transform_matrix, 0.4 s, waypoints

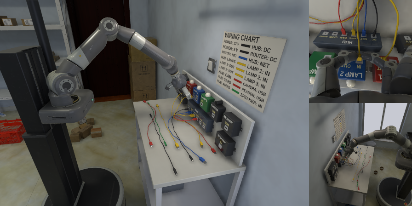R 781 201 177, 50 3 -87, -14 99 -5, 8, tips 0 -19 159, 30 126 156, 0 12 162, -30 121 160. Camera 507 -860 671, 4 89 -45, 100 -4 -1
matrix: -0.856 -0.135 0.499 0.781 -0.142 0.990 0.025 0.201 -0.498 -0.049 -0.866 0.177; gripper: 0.008; thumb: 0.000 -0.019 0.159; index: 0.030 0.126 0.156; middle: 0.000 0.012 0.162; ring: -0.030 0.121 0.160

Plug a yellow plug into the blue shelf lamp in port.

matrix: -0.853 -0.136 0.504 0.786 -0.145 0.989 0.022 0.202 -0.502 -0.055 -0.863 0.177; gripper: 0.000; thumb: 0.000 -0.011 0.154; middle: 0.000 -0.002 0.154; ring: -0.030 0.122 0.160
